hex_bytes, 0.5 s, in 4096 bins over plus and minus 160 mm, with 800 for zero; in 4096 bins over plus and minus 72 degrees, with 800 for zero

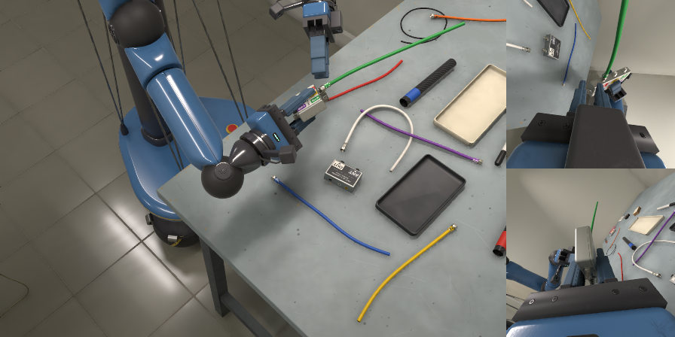R 100 708 631, 73 -12 67, 54 71 -45, 24. L 125 720 725, -1 43 -90, -30 -86 -41, 19. Base. Camera 932, -1 83 56, 100 1 0

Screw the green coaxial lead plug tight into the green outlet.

800800800800800800FDA8A391890C72C7CF86ACB2800800800
